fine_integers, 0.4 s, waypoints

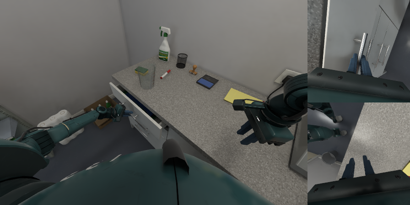R 312 -271 311, 1 0 -100, 100 -2 1, 26. L 546 239 31, 50 -62 -60, -48 38 -79, 11. Base. Head 8 48. Camera 106 11 669, 66 9 -74, 14 -99 0
31164,-27078,31057,22391,21984,160,2561,54597,23929,3106,-10348,23983,-12586,1147,0,0,0,1388,8402

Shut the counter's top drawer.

31238,-27068,31023,22399,21992,148,2561,59592,20246,3109,-10138,23618,-12956,733,5,-3,2,1388,8409
